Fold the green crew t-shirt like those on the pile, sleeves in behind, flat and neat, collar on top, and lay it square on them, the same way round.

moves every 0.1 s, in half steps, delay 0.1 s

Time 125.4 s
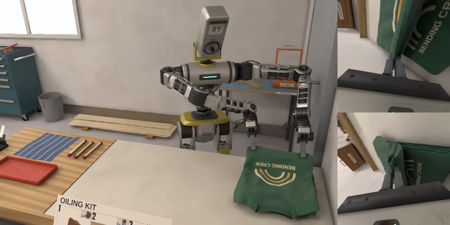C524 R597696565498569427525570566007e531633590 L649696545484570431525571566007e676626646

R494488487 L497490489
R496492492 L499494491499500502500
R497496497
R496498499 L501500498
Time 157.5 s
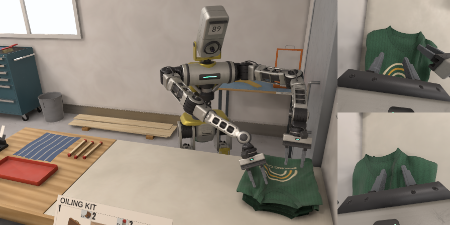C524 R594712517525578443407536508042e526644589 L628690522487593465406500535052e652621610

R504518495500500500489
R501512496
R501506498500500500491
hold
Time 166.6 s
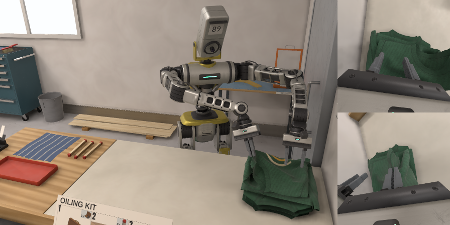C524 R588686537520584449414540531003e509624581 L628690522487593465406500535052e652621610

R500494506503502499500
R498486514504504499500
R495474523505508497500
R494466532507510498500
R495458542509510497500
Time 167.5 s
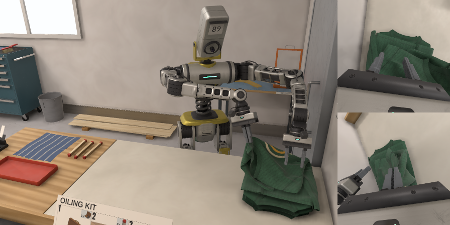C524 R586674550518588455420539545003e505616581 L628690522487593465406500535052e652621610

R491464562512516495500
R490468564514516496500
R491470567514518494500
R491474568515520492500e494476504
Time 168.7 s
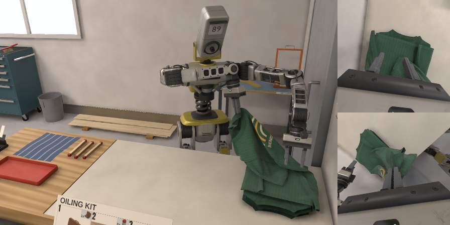C524 R580657593517596476450529582003e503605583 L628690522487593465406500535052e652621610

R496498524505506497500
R498498512
hold
hold
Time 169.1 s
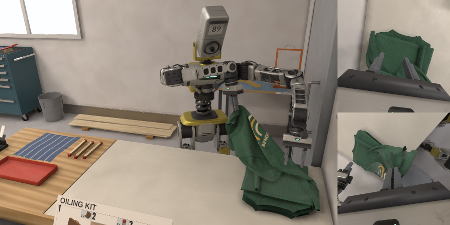C524 R580656599517596479455527585003e503605583 L628690522487593465406500535052e652621610

hold
hold
hold
hold
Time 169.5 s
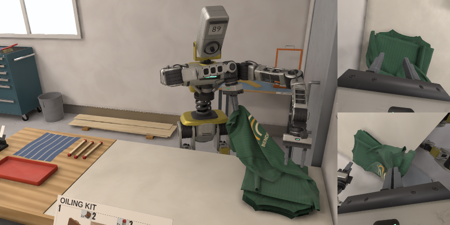C524 R580656599517596479455527585003e503605583 L628690522487593465406500535052e652621610

hold
hold
hold
hold
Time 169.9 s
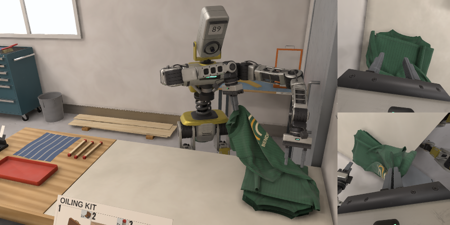C524 R580656599517596479455527585003e503605583 L628690522487593465406500535052e652621610

hold
hold
hold
L503504497501500498500
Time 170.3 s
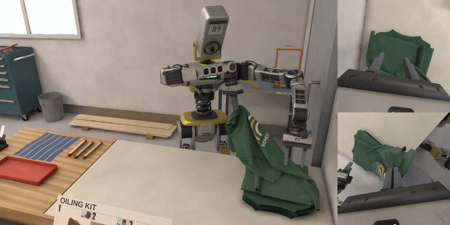C524 R580656599517596479455527585003e503605583 L628690522487593465406500535052e652621610

L508510494499500497500
L514518488496500494500
L520524483494502494497
L523528480492502493500
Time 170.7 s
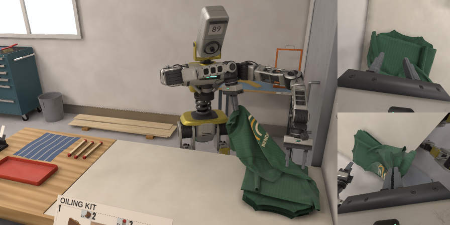C524 R580656599517596479455527585003e503605583 L630692521489592463406502535052e651623609

L526528479492500493500
L524528478492500491500
L523530480492500491500
L525528481490500493500
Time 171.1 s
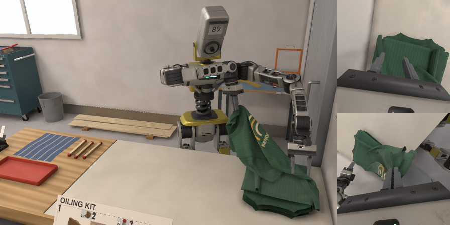C524 R580656599517596479455527585003e503605583 L635698516493591459407509535049e649627607

L526528479490500493500
L523528480492502493500
L521526481494502494500
L517518487494500494500
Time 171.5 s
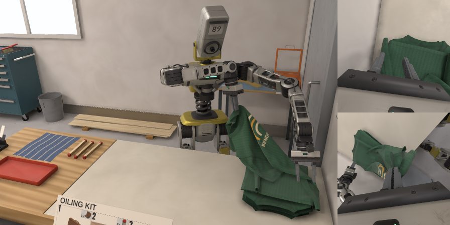C524 R580656599517596479455527585003e503605583 L640704512498588453408517535049e647632606

L509512490
L506506496
hold
hold
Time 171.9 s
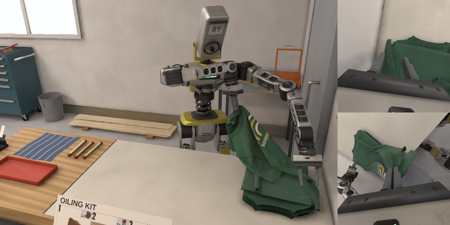C524 R580656599517596479455527585003e503605583 L643707510500587450408520535049e645635605

hold
R493496502500504500500
R484492503500506500500
R473484506501510498500
R464478507503514499500
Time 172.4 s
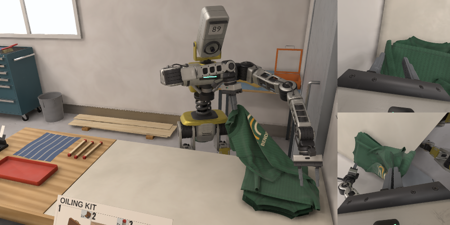C524 R577655599517596478458527587003e502605583 L643707510500587450408520535049e645635605

R457476509502518501500
R455476509502518501500
R453474508503518499500
R453474508504518499500
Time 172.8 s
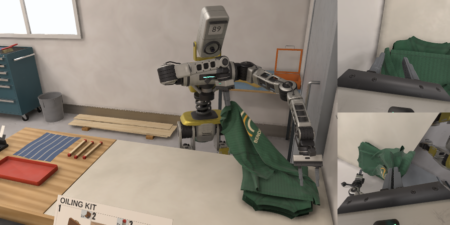C524 R568650601515596478469526591003e496602584 L643707510500587450408520535049e645635605

R453474510504520501500
R455474509502520501500
R457476509502518501500
R460478508502516501500
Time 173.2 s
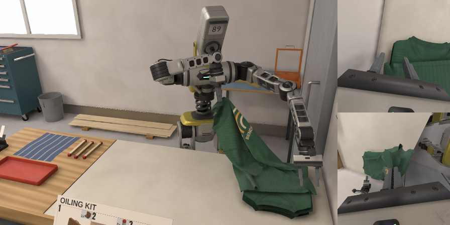C524 R558644603512597478482524595003e487599585 L643707510500587450408520535049e645635605

R468482507502512501500
R480488504500508500500
R491494501500504500500
hold
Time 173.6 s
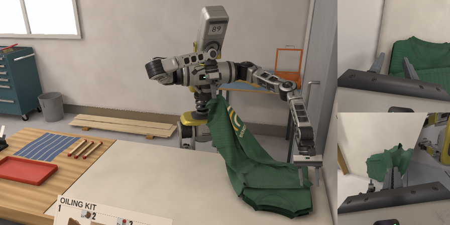C524 R552641604510597477490524597003e482596587 L643707510500587450408520535049e645635605

R500500500
hold
hold
hold
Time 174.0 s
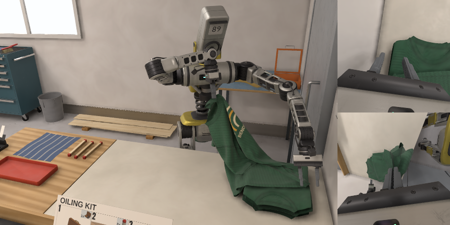C524 R552641604510597478490523597003e482596587 L643707510500587450408520535049e645635605

hold
hold
hold
hold
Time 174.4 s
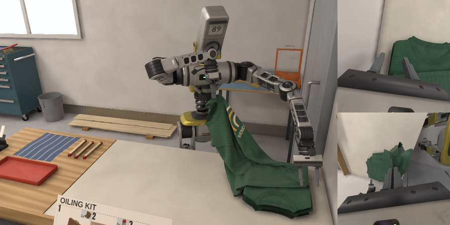C524 R552641604510597478490523597003e482596587 L643707510500587450408520535049e645635605

hold
hold
hold
hold
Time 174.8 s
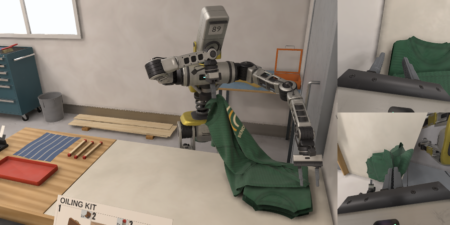C524 R552641604510597478490523597003e482596587 L643707510500587450408520535049e645635605

hold
hold
hold
hold
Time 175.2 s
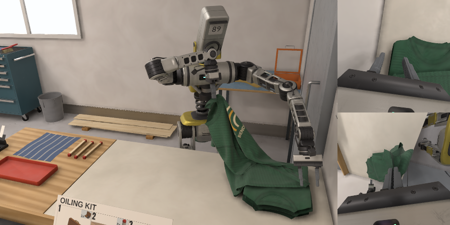C524 R552641604510597478490523597003e482596587 L643707510500587450408520535049e645635605

hold
hold
hold
hold
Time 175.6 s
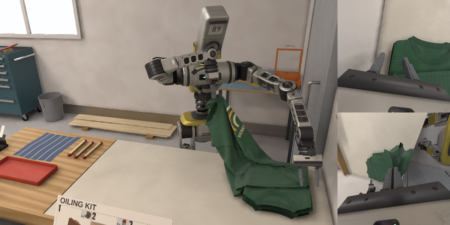C524 R552641604510597478490523597003e482596587 L643707510500587450408520535049e645635605

hold
hold
hold
hold
L501500509501500498500
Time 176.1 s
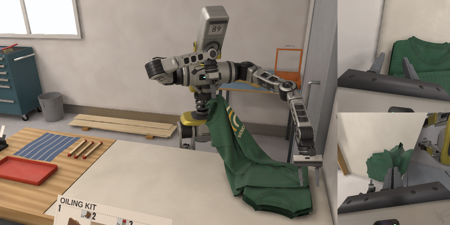C524 R552641604510597478490523597003e482596587 L643707510500587450408520535049e645635605

L505500518505500497497
L507498532509498499500
L507498542511496497500
L510498547511498497500
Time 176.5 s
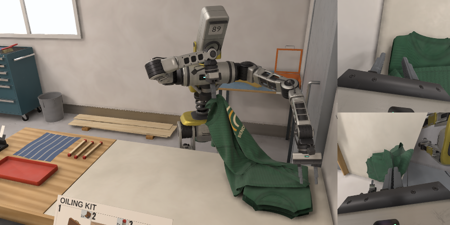C524 R552641604510597478490523597003e482596587 L644707515502589454408520535046e647633606

L510498547513498498500
L510498547514498496500
L509498549514498496500
L510496547513498498500
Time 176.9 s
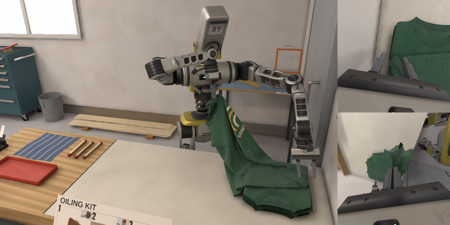C524 R552641604510597478490523597003e482596587 L646707525505593463408519535046e653628610

L509498545511496497500
L507498536509498497500
L505500525507498498500
L503500511
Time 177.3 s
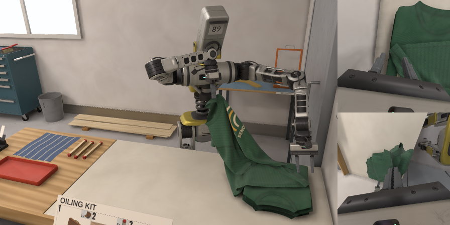C524 R552641604510597478490523597003e482596587 L648706534508595470408518535046e657625614

L501500504502500501500
hold
L500500500
hold
L498500499500496500500
